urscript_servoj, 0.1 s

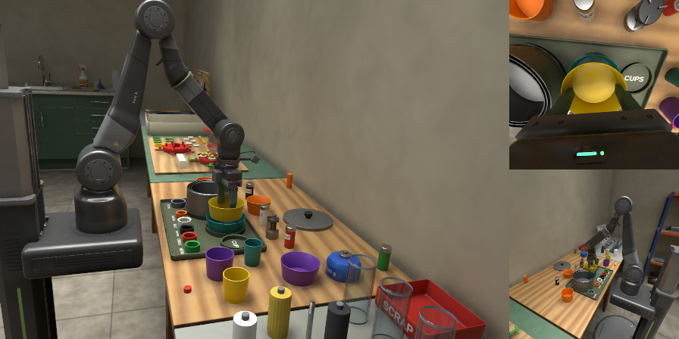R joints -3 28 110 0 42 -7, 425 -50 90, 0 0 -100, 17 -99 0, 78. Torso joints 480. Base. Camera 142 -1135 533, 31 91 -28, 95 -30 6
servoj([-0.0441, 0.4872, 1.9181, -0.0037, 0.7372, -0.1198])
rq_move(74)
set_torso([0.480])
set_base([0.000, 0.000, 0.0000])

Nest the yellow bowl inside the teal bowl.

servoj([-0.0439, 0.5436, 1.9333, -0.0041, 0.6657, -0.1195])
rq_move(69)
set_base([0.000, 0.000, 0.0001])
